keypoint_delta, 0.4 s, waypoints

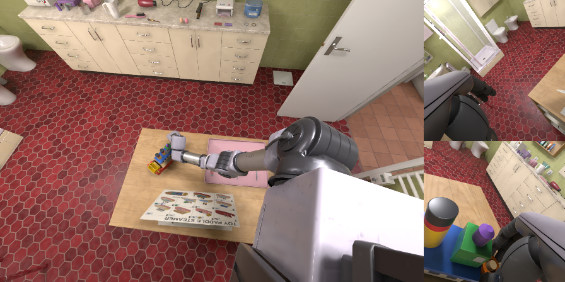R -244 910 400, 1 100 0, -59 0 81, 25, tips 16 24 124, 22 64 125, 5 63 125, -12 43 56, -28 40 51. L -181 282 -306, 0 100 0, 94 0 -35, 96, tips 15 12 123, 26 -105 124, 5 -106 125, -16 -106 122, -40 -102 103. Base. Head -69 65. Camera 980, 0 91 42, 100 0 0

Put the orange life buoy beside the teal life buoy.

R500500499503500496497500504t500499500i500501500m500501500r500500500l500500500 L500500500 B500500500 E500500
